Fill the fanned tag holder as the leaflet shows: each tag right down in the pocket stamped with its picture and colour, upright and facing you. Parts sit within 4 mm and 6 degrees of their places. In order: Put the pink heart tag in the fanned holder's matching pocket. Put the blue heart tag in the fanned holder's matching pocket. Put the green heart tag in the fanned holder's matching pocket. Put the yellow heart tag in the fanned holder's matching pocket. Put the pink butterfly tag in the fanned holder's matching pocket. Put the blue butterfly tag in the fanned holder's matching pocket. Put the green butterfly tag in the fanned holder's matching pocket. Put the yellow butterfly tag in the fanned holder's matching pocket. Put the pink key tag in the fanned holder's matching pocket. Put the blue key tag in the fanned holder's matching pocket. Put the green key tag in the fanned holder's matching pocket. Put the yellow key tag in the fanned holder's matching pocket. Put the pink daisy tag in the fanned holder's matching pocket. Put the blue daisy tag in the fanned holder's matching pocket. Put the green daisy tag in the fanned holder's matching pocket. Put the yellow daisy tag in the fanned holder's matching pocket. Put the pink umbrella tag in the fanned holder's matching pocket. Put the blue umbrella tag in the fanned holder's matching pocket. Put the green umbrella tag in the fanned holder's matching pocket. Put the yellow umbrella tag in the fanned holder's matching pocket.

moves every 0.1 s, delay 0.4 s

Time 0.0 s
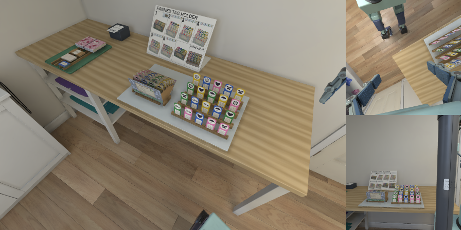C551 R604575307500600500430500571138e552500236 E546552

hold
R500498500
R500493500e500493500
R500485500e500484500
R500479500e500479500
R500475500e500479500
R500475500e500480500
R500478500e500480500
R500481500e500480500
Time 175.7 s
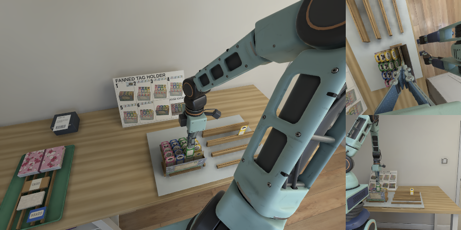C545 R518646351500600495526495403000e552514303 E485545

R500520499
R500512499
R500505500500500500514
R501501500
hold
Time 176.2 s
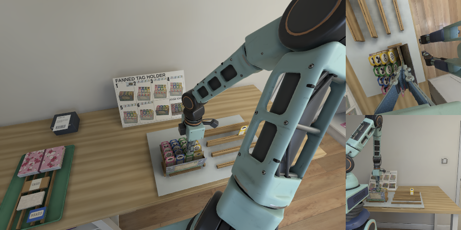C545 R518658351500600495526495403000e552519312 E485545

hold
hold
hold
R500487501
R504475504
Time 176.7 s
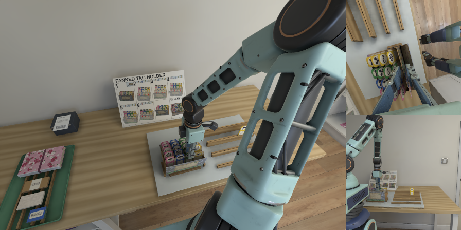C545 R519660351500600495526495403020e552520313 E485545

R521481512501500500500
R538495522
R546502527e529513501
R547503527501500500500
R548502526
R548502527501500500500
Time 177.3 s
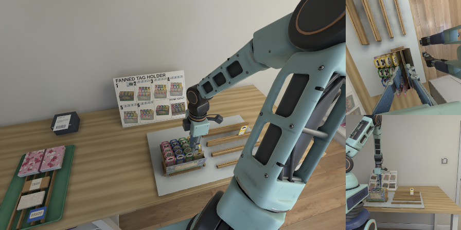C545 R527653356501600496526496403020e557518307 E485545

R546503527501500500500
R547503526
R547502527502500499500
R548502527
R547503527e521523506
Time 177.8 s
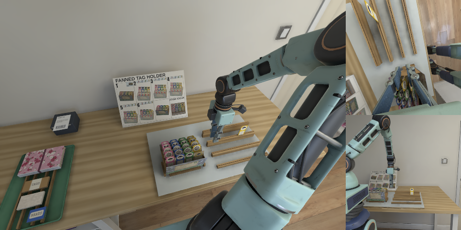C545 R550654369499600496526497403020e568524308 E485545

R546503527
R547502527502500500500
R544503526
R534506520
R521508513501500499500
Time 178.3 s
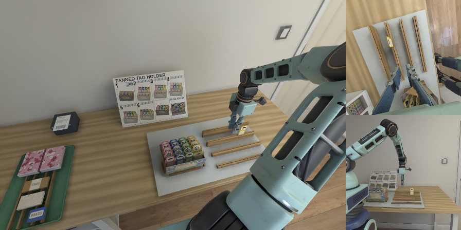C545 R576655384499600498526498403020e580536311 E485545

R510505506
hold
hold
hold
R500507501
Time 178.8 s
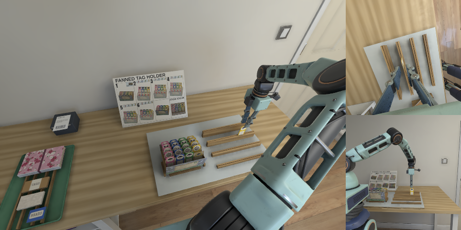C545 R595658394499600499526499403020e587549316 E485545

R500514501
R500517501
R499514501
R499508500
hold
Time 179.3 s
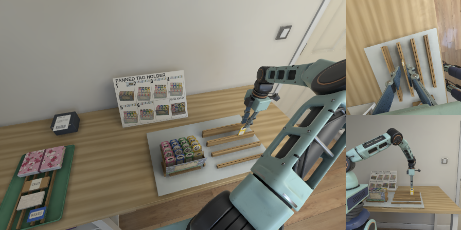C545 R595660395500600500526500403020e587549317 E485545

hold
R500500500501500500480
hold
hold
hold
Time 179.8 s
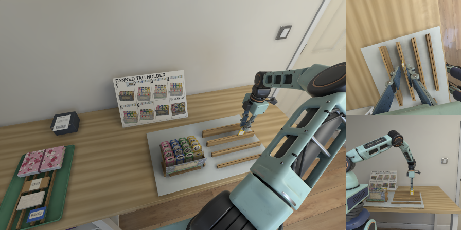C545 R595665395500600500526500403020e587552318 E485545

hold
hold
R500487500
R499473500
R496461498e495481489
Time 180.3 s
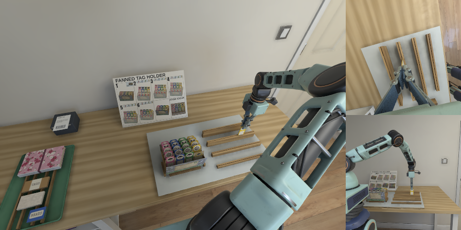C545 R595665395500600501526501403000e587552318 E485545

R492457494499500500500e493477486
R482459488e489472484
R471467482e486470483
R463478477498500500500e484470483
R459488474e484474485
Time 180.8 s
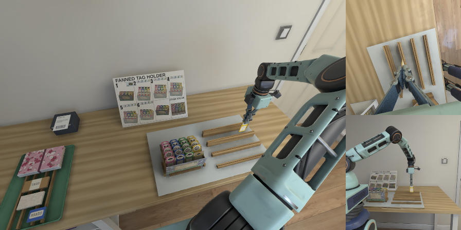C545 R593652394500600501526501403000e586546315 E485545

R458494473
R457495473498500501500
R457494473
R457495473
R457495473498500500500
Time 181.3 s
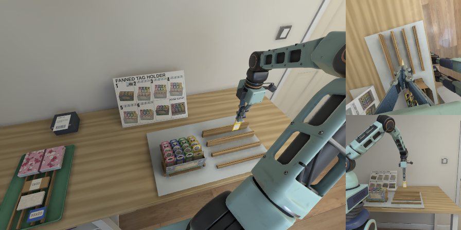C545 R576639383501600500526499403000e578530306 E485545

R457495473
R457495473e480485488
R457496473499500501500
R460501474498500501500
R463509477
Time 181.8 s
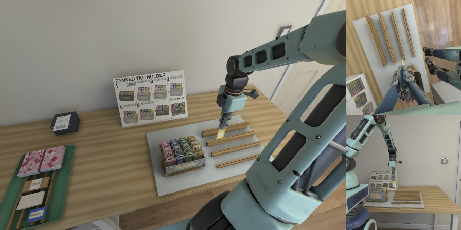C545 R550636367501600497526497404000e563516297 E485545

R476517485
R490520493
R498514499
hold
hold
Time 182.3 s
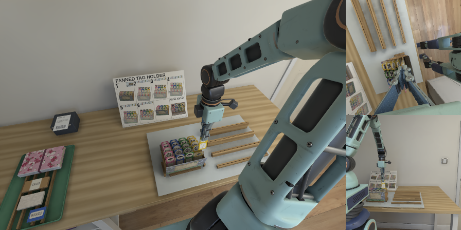C545 R530639354501600496526495404000e554511295 E485545

hold
R500506502
R499512504
R499514503
R500515501
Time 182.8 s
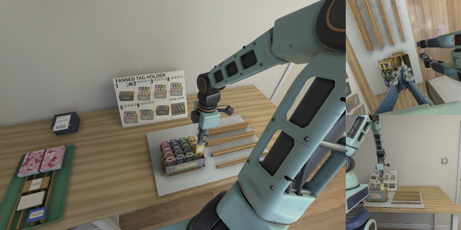C545 R529642353500600496526496404000e555512297 E485545

R500520499501500499500
R500526499
R500525499
R501520499
R501512499
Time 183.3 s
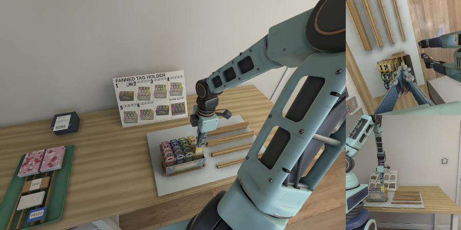C545 R529649354501600495526495404000e557515303 E485545

R500506500500500500514
hold
hold
hold
hold
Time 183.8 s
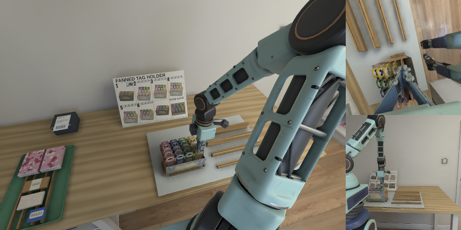C545 R529660354501600496526496404004e557520311 E485545

hold
R500490500
R500478501500500500540
R502467502
R505462503e499486472
R512460505e501488471
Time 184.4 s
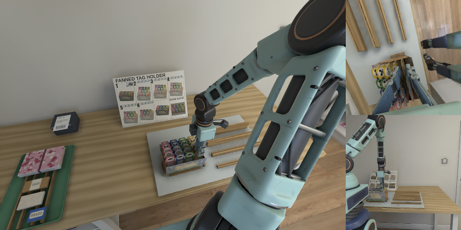C545 R529658353501600496526496404020e557519309 E485545

R520462507
R524465508
R524468508
R520475507
R514482505
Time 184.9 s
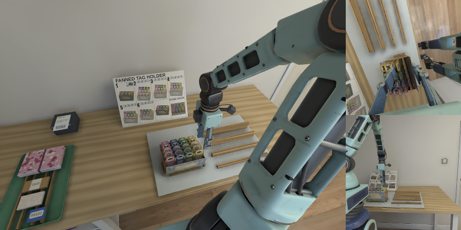C545 R533640355501600496526496404060e556513298 E485545

R507491503
hold
R500500500
hold
hold
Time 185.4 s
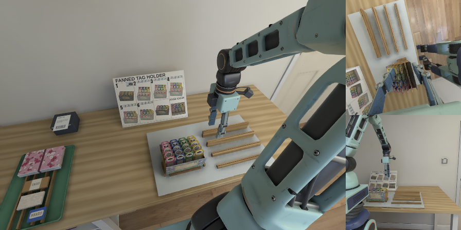C545 R543626359501600496526496404060e555510288 E485545

hold
hold
hold
hold
hold
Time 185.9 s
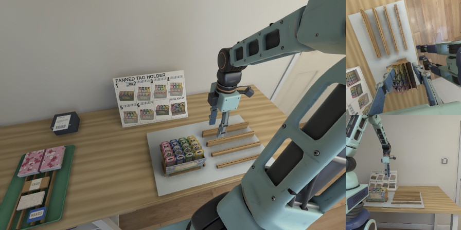C545 R543626359501600496526496404060e555509288 E485545

hold
hold
hold
hold
hold
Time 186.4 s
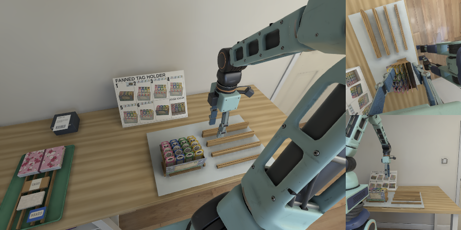C545 R543626359501600496526496404060e555509288 E485545

done
